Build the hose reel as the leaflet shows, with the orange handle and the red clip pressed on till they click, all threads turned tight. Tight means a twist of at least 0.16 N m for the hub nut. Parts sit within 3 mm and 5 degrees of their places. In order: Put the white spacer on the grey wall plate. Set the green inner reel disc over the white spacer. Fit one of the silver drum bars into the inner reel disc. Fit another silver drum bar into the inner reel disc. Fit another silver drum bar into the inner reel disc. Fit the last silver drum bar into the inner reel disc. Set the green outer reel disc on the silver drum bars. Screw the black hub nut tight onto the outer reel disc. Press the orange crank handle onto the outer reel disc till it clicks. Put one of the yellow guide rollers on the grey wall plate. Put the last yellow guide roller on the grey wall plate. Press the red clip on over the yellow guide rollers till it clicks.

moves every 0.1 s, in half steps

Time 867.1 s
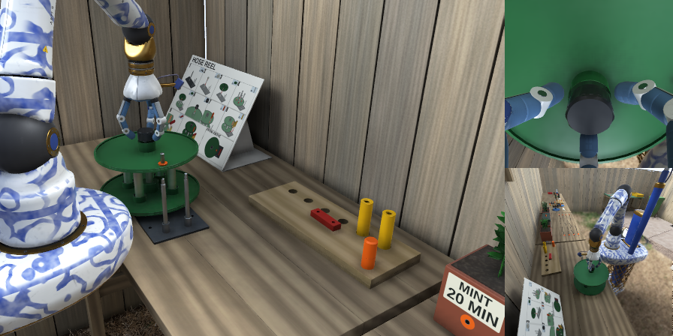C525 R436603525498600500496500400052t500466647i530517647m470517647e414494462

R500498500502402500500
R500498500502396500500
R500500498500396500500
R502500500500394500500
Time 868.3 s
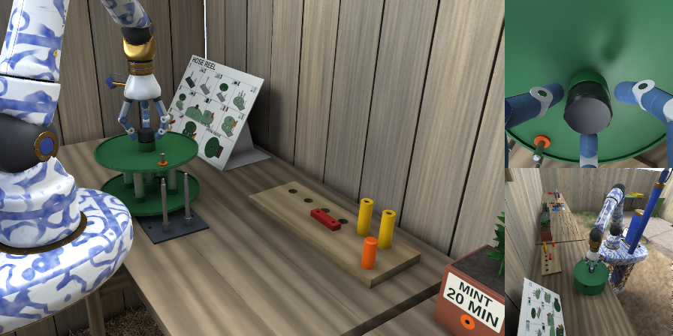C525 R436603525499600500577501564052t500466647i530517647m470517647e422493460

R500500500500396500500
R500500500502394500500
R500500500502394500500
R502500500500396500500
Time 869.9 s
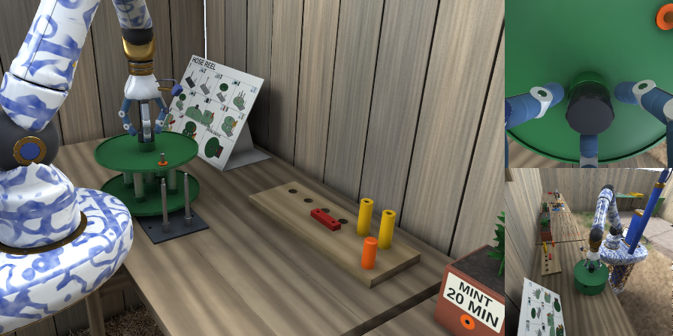C525 R436603525499600500438499422052t500466647i530517647m470517647e439497456

R500500500500398500500t500503500i497498500m503498500
R502500500500412500500t500506500i495497500m505497500
R500500500500434500500
R500500500500464502500t500506500i495497500m505497500
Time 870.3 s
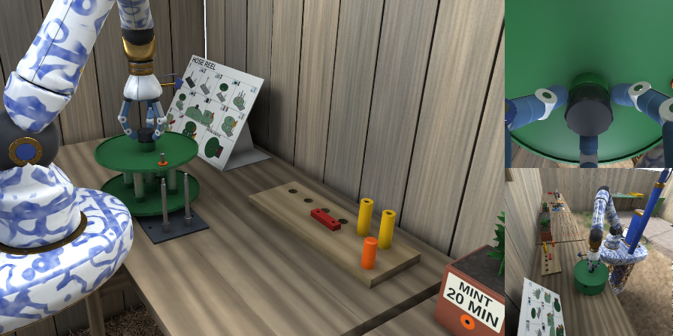C525 R436603525499600499494499400045t500471647i527515647m473515647e445499456

R500500500t500506500i495497500m505497500
Rt500506500i495497500m501500500
R500502500500506500500t500502499i498499499m503499499
R500502500500528500500t500506497i492496496m509495496
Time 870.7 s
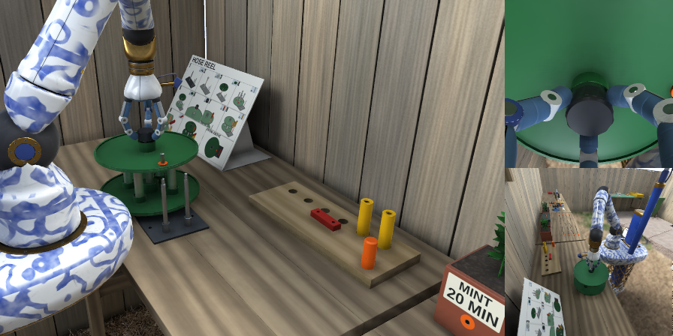C525 R436603525498600500502500400039t500474648i523513647m475515647e446499455

R500500498500554500500t500511495i486492493m515491493
R500500498500578498500t500512495i485492493m515490493
R500500500500596498500t500509496i488494495m512492495
R500498500500604500500t500510496i486494495m513491495
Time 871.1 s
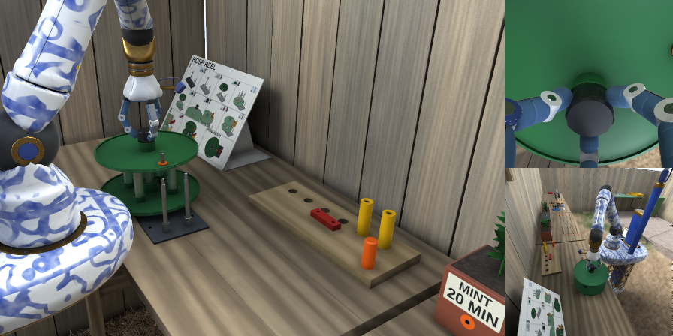C525 R436603525499600500458499409036t500475646i523512646m476514646e440497456

R500498500500604500500t500511496i485493494m515490494
R500498500500604500500t500513495i483492493m516489493
R500498500500606500500
R500498500500604500500
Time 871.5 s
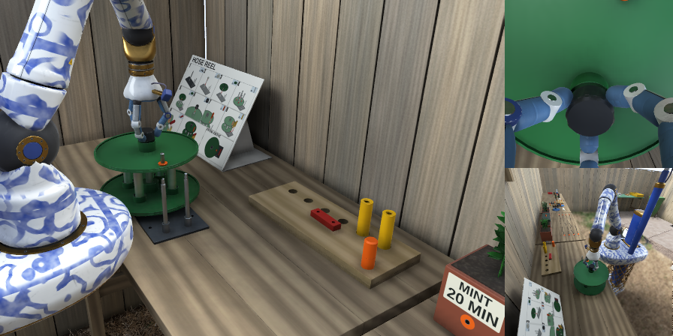C525 R436604525499600500402499478036t500475646i523513646m476514646e434495457

R498498502500604500500i482492492
R498498502500604500500
R500498502500604500500
R500498502500606500500
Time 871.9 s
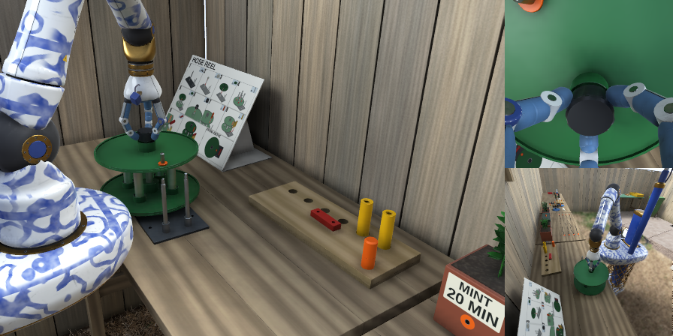C525 R436604525499600500417499555036t500475646i523512646m477513646e430494458

R500498502500604500500
R500498502500604500500
R501498504500604500500
R501498504500604500500
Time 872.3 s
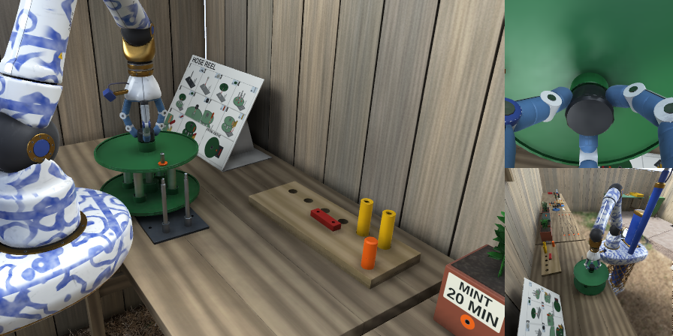C525 R436604525499600500482500598036t500475647i523512646m477513646e426494459

R502498502500606500500
R502498502500604500500
R502498502500604500500
R502498502500604500500
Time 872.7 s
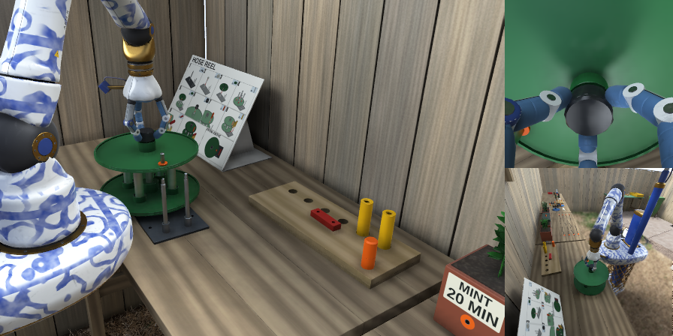C525 R436604525499600500559501581036t500474647i523512646m476512646e423494460

R502498502500604500500
R502498502500604500500
R502498502500604500500
R502498500500604500500
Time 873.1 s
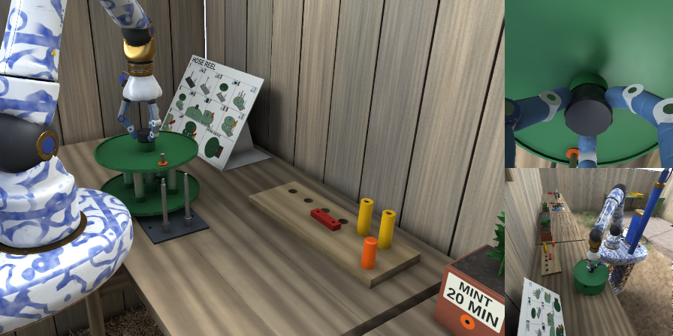C525 R436604525498600500599502514036t500474647i522512646m476512646e420493461

R502498500500604500500
R502498500498604500500
R502498500498604500500
R502498500500604500500
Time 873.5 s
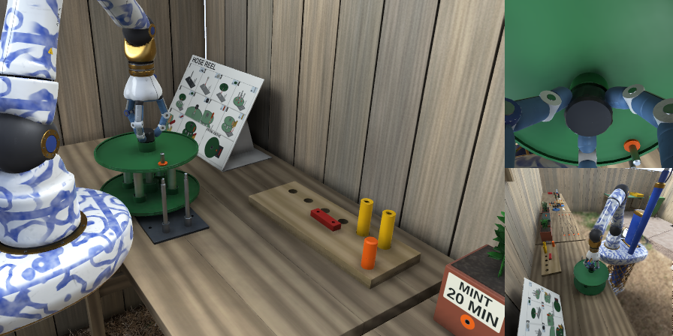C525 R436604525498600499584501446036t500475647i522512646m476512647e417494462

R500498498500604500500i485492493m517492493
R500498498498604500500
R500498500498602500500
R500498500500586498500
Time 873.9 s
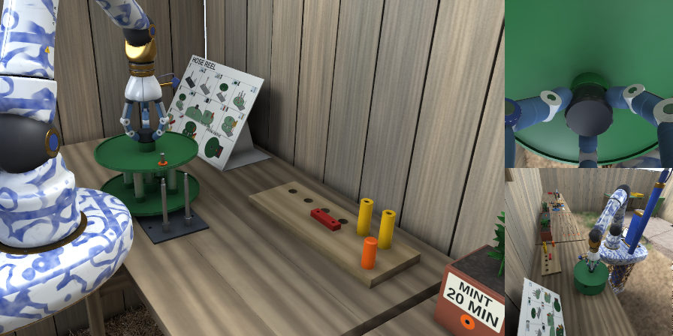C525 R436604525498600500510500401036t500475647i522512646m476513647e414494463

R500498498500566498500t500510496i488494495m513493495
R500498498500538500500t500503499i496498499m504497499
R500496500t500499500i500501500m499500500
Rt500499500i500501500
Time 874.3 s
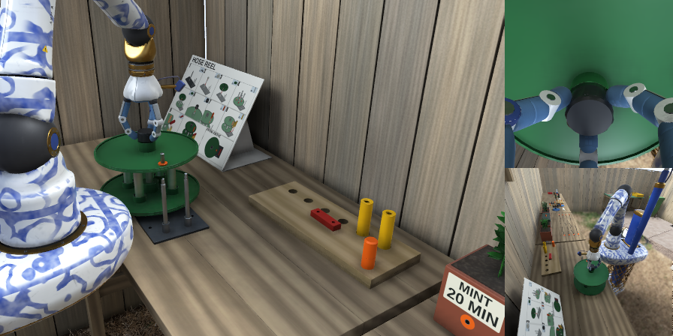C525 R436604525499600500478500402039t500474647i524513647m475514647e413494463

Rt500498500i501501500m498500500
Rt500498500m498501500
Rt500494499i504503499m495503499
Rt500494500i505503500
Rm498502500
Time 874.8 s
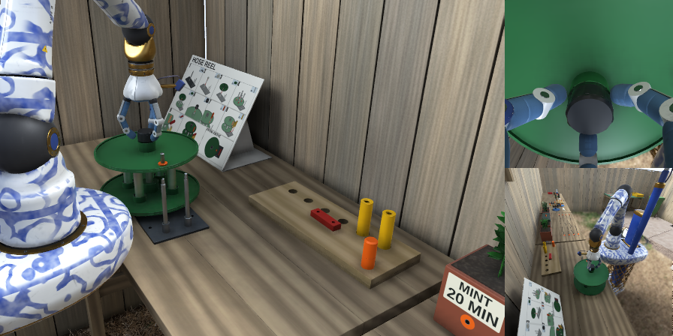C525 R436603525499600500479500402049t500468646i527516646m471516646e413494462

hold
hold
hold
R500500500500474500500
R500500500500444500500
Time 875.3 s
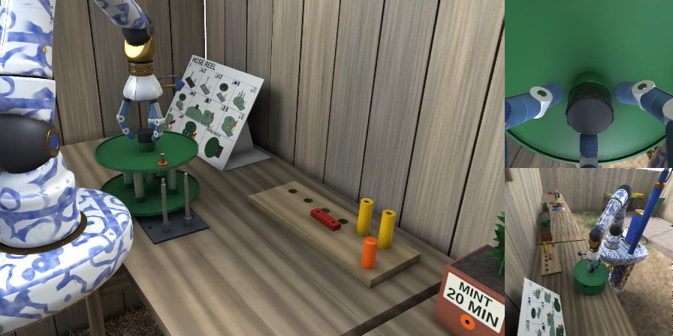C525 R436604525499600500487500401052t500466647i529517647m470517647e413494463

R500500500500420500500
R500500498500404500500
R500500500500398500500
R500498500502396500500
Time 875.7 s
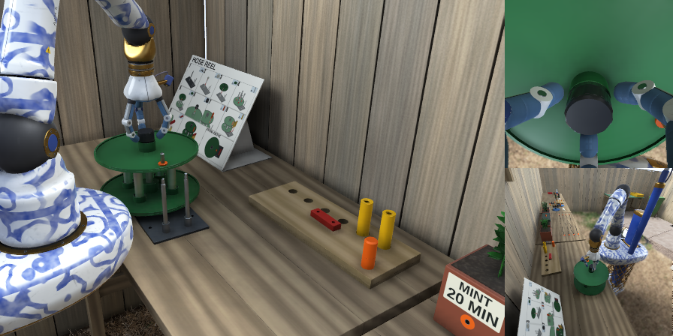C525 R436604525499600499553500415052t500466647i529517647m470517647e416494462

R500498500502396500500
R500500500500396500500
R500500500500394500500
R500500500500396500500
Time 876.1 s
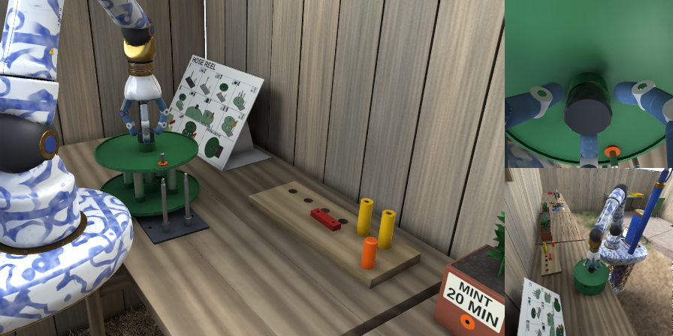C525 R436604525499600500596501471052t500466647i529517647m470517647e419493461

R500498498500396502500
R500500500500396502500
R500500500500396500500
R500500500502396500500
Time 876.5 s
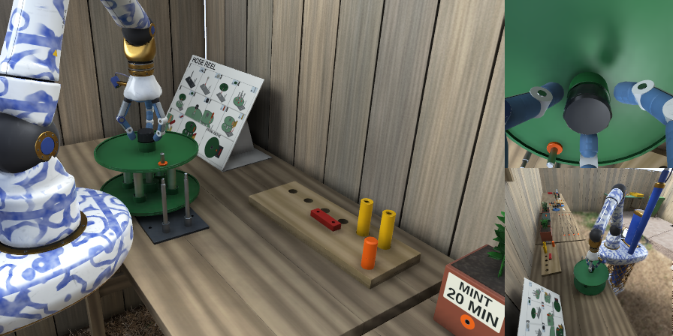C525 R436604525499600499582501557052t500466647i529517647m470517647e422494460

R500500500502396500500
R502500500500394500500
R500500500500396500500
R500500500500396500500
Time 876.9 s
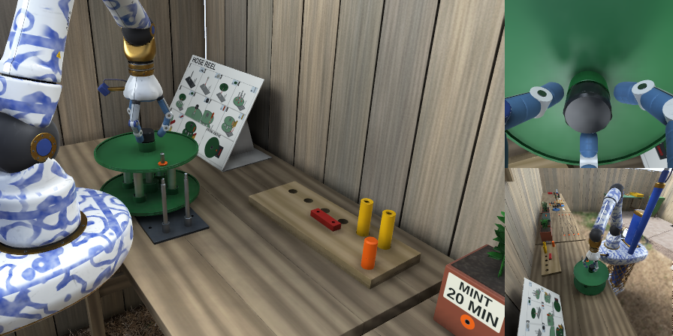C525 R436604525499600500515500599052t500466647i529517647m470517647e425494459

R500500498500396500500
R500500500500396500500
R500500500500396500500
R500498500500396500500
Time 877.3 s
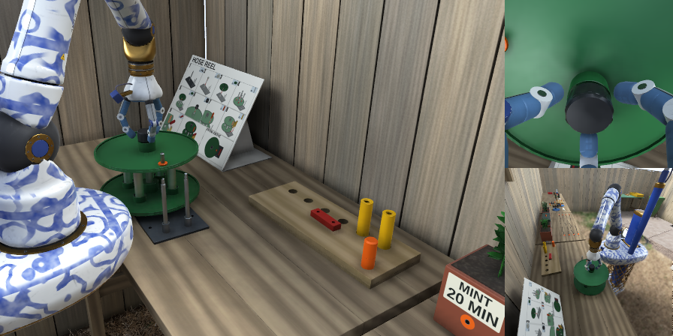C525 R436604525499600500439499579052t500466647i529517647m470517647e429494458

R500498500500396500500
R500500500500396500500
R502500500500396500500
R502500500502396500500
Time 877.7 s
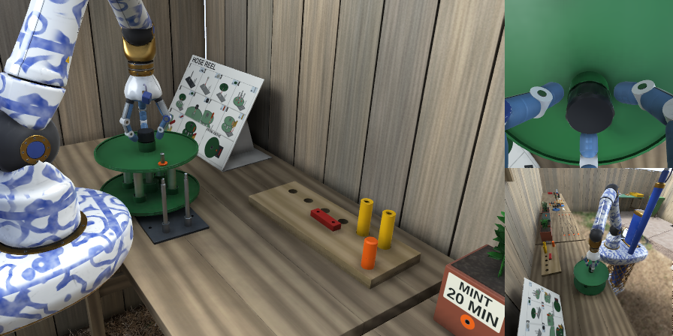C525 R436604525499600499402499521052t500466647i529517647m470517647e433495458

R500500500502398500500
R500500500500396500500
R500500500500396500500
R500500500500396500500
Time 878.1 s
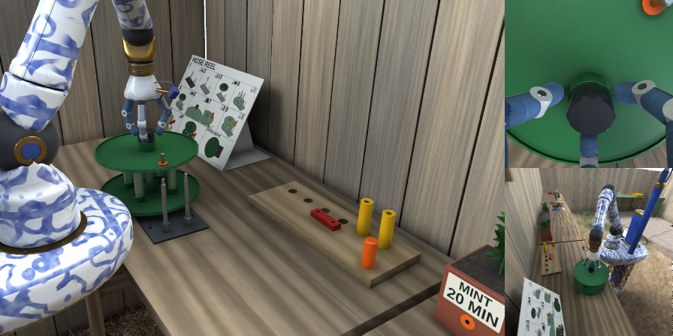C525 R436604525499600500417499444052t500466647i529517647m470517647e438496457

R500500498500396500500
R500500500500400500500t500503500i497498500m503498500
R500500500500414500500t500506500i495497500m505497500
R500500500500434500500i495497500m505497500e532514496
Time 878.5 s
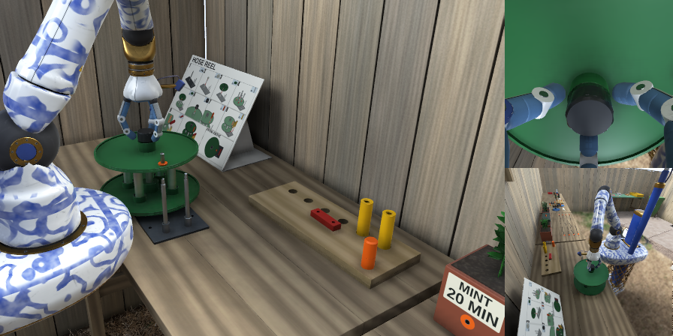C525 R436603525499600500487499401047t500469647i527515647m473516647e444499456

R500502500500464500500t500506500i495497500m505497500
R500502500t500506500i495497500m505497500
Rt500505500i495497500m501500500
R500500500500506502500t500502499i496498498m504498498
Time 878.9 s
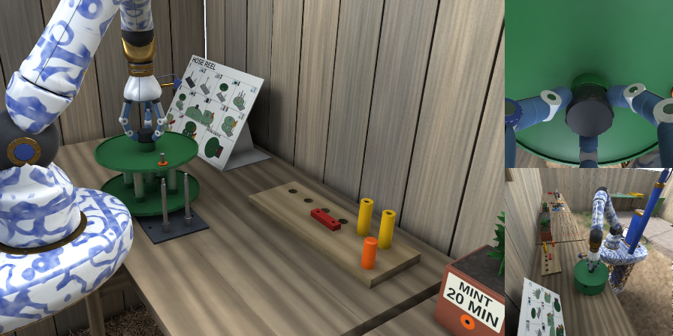C525 R436604525499600500503500400038t500474647i523513648m475514648e447500455

R500500500500528502500t500507497i491495496m510495496
R500500500500554500500t500510496i487493494m514492494
R500500500500578498500t500509496i487494495m513492495
R500498500500596500500m512492495
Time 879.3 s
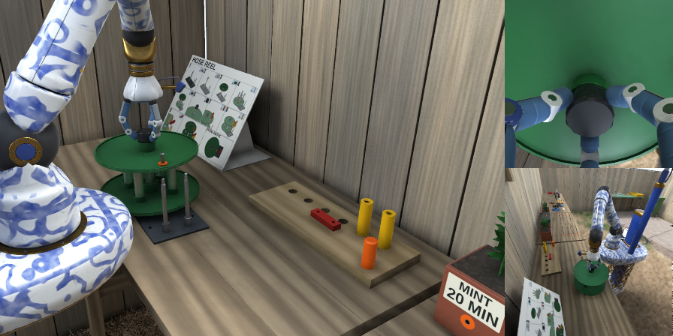C525 R436604525499600500465499406036t500476646i523512647m477514647e444499456

R500498500500604500500t500510496i486494494m513490494
R500498500500604500500t500511496i484493493m514489494
R500498500500604500500t500512496i482492492m516488493
R500498500500604500500t500512495
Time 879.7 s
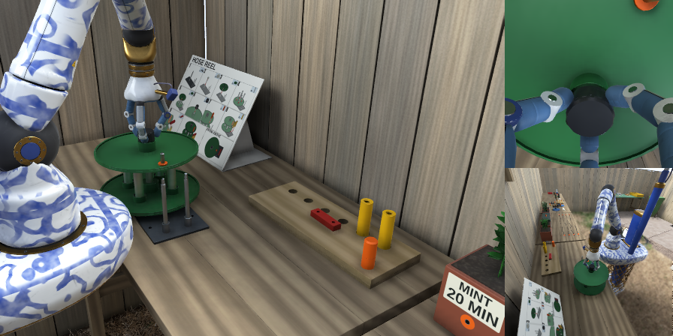C525 R436604525498600500409499460035t500476646i523512647m477514647e437496457

R498498502500604500500
R498498502498606500500
R500498502498606500500
R500498502500604500500
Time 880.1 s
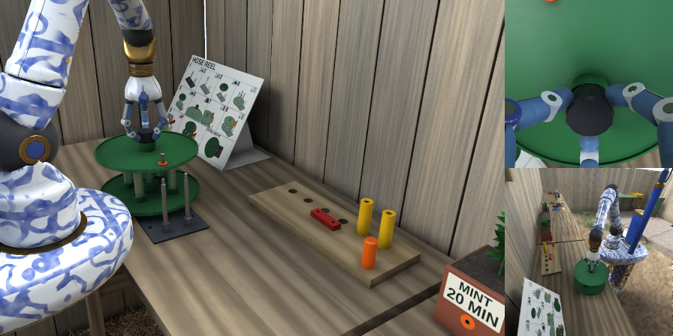C525 R436604525498600499408499538035t500475646i523512647m478514647e432495458

R500498502500604500500
R500498502500606500500i481494492m514489493
R500498502500604500500
R500498502500604500500
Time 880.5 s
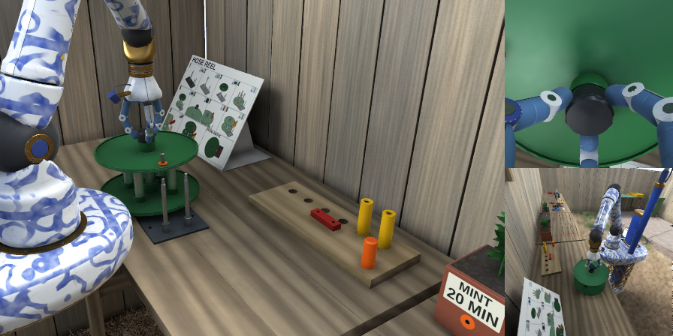C525 R436604525498600500464499593035t500475646i523512647m477513647e428494459

R502498502498604500500
R502498502498604500500
R502498502500604500500
R502498502500606500500
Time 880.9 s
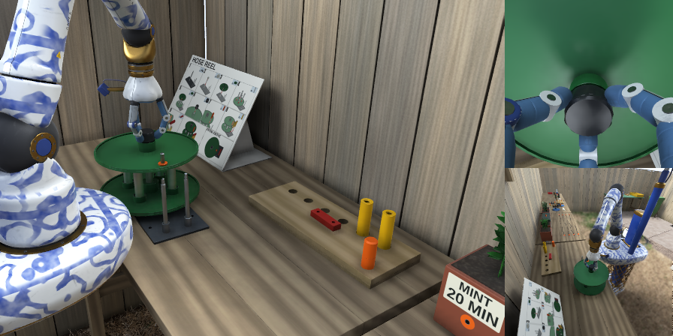C525 R436604525498600500542501591035t500475647i522511647m477512647e424494460

R502498502500606500500
R502498502500604500500
R502498500498604500500
R502498500498604500500
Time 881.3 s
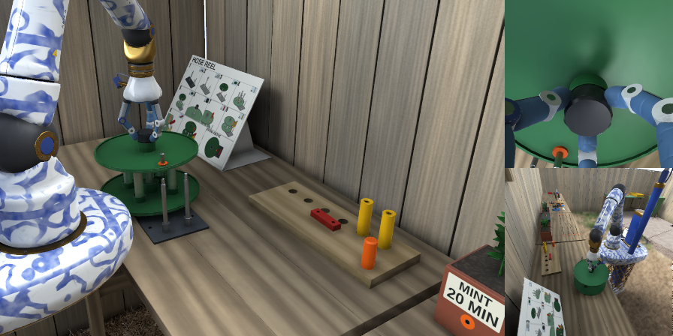C525 R436604525498600500595502532035t500474647i522512647m476512647e421494461

R502498500500604500500
R502498500500604500500
R502498500498606500500
R500498498498602500500
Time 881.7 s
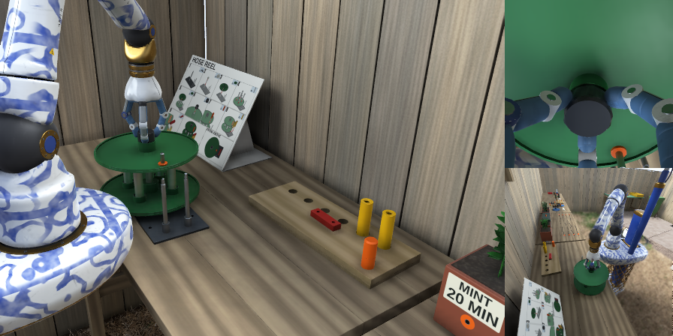C525 R436604525498600499589501454035t500475647i521512646m476512647e418494462

R500496498500588498500
R500496498500570498500
R500498498500558500500
R500498500500552500500t500510496i489496495m511493495
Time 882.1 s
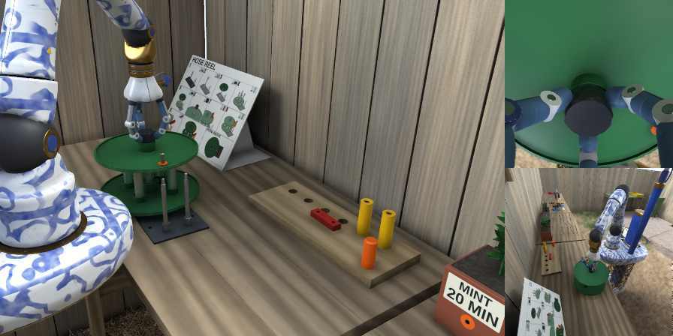C525 R436604525499600500553500415035t500475646i522512646m476513647e416494462

R500496500500552500500t500511496i486496494m512491494
R500496500500552500500t500512495i484495493m513489493
R500498500500552500500t500513495i481495492m514486493
R500498498500552500500m513485493
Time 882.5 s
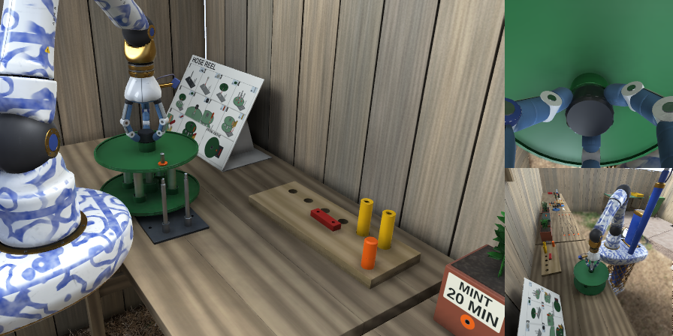C525 R436604525499600500511500401035t500475646i524510647m478516647e414494463

R500498498500552500500i480497492
R500498500498550500500i479498492m511484493
R500498498498532500500i478501492m509481493
Ri479503493m509478492
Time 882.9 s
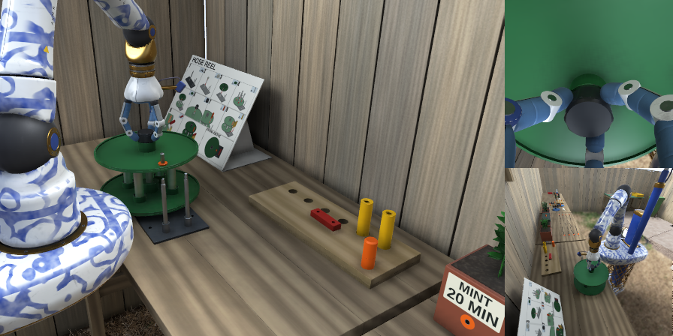C525 R436604525499600500479499402035t500475646i523507646m480519647e413494463

hold
Ri479505493m509477492
Rt500510496i485500495m510485494
R496496501t500503499i495501499m503495499
Rt500499500i501500500m499500500
Rt500499500i501501500m498500500
R498498500t500498500i500502500m498500500
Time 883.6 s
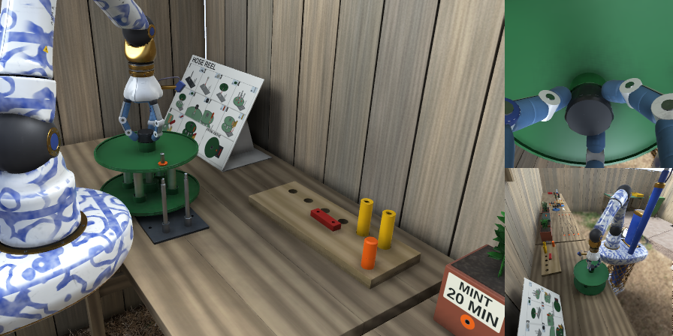C525 R436604525499600499478499402039t500473647i526507646m479520647e413494463

Rt500498500i500502500m497501500
Rt500495500i503505500m495501500
Rt500494500i505508500m494499500
Ri504509500m495498500
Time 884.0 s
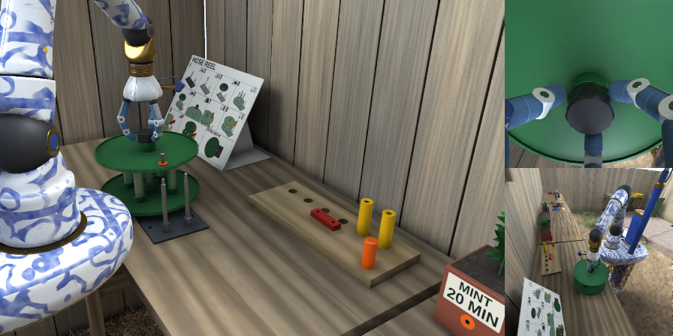C525 R436604525499600499478499402049t500468647i529513647m473520647e413494463

Ri501505500m496497500
hold
hold
R500498500500480500500
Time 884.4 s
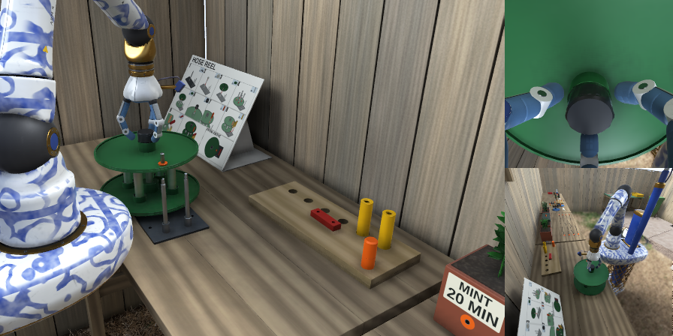C525 R436604525499600499480499402052t500466647i530517647m471517647e413494463

R500500500502456500500
R500500500502438500500
R502500498500426500500
R502500500500420500500
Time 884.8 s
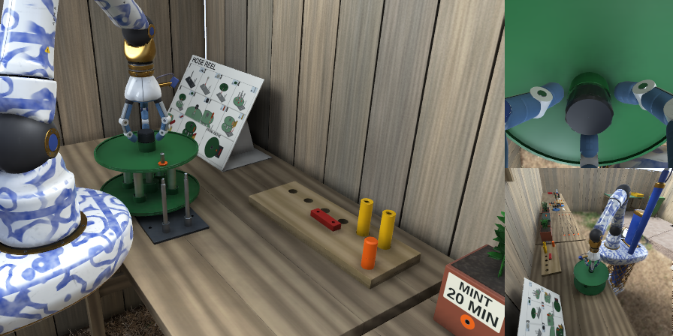C525 R436604525499600500530500405052t500466647i530517647m471517647e415494462

R500498500500420500500t500503500i497499500m503498500
R500498500500434500500t500505500i495498500m505497500
R500500500500450500500t500505500i495498500
R500500500500472500500t500505500i496497500m505497500
